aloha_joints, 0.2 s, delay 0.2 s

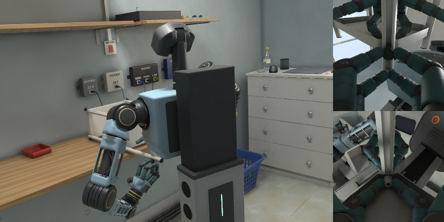R joints 110 23 -128 111 -22 44 -75, 282 35 836, -52 51 -68, 18 -71 -68, 112, tips 19 -92 115, 19 92 115, -19 12 132, -19 -13 132. L joints -14 32 -42 87 -13 87 -151, 236 60 803, 10 -70 71, -17 69 71, 11, tips 18 14 130, 19 -13 131, -19 -5 127, -19 6 128. Torso joints 592. Base. Camera -944 601 1346, 86 -46 -23, -48 -87 -8
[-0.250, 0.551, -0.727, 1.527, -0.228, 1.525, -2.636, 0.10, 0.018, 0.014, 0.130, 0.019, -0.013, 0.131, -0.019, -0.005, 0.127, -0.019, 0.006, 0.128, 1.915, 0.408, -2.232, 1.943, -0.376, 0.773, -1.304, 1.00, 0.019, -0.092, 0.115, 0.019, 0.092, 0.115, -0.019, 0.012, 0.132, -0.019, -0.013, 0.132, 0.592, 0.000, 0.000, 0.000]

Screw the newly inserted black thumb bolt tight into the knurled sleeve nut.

[-0.278, 0.522, -0.681, 1.524, -0.276, 1.519, -2.800, 0.00, 0.018, 0.000, 0.124, 0.019, 0.008, 0.121, -0.019, 0.007, 0.121, -0.019, -0.006, 0.121, 1.915, 0.409, -2.232, 1.941, -0.375, 0.775, -1.304, 1.00, 0.019, -0.092, 0.115, 0.019, 0.092, 0.116, -0.019, 0.000, 0.128, -0.019, -0.001, 0.128, 0.592, 0.000, 0.000, 0.000]
